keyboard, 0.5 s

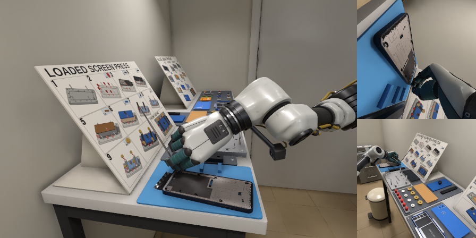R -18 213 360, -67 59 46, -57 0 -82, 0, tips 14 42 124, 23 52 126, 6 53 125, -10 43 56, -22 42 51. Base. Camera 240, -2 31 95, 100 6 0

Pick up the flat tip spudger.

> d6 s1
